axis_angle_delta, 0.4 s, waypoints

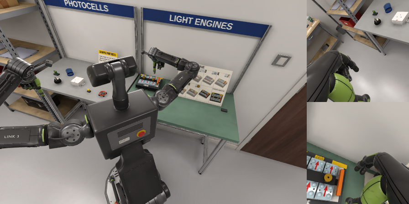R 473 -462 202, 0 -1 -100, 49 -87 1, 60, tips 15 9 124, 24 84 126, 6 84 125, -10 40 66, -21 39 59. L 380 331 334, -1 0 -100, -95 -32 1, 36, tips 15 -12 124, 15 -82 125, 6 -43 74, -10 -40 66, -22 -39 59. Base. Camera -421 117 870, 60 -38 -70, -49 -87 5

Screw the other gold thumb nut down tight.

done
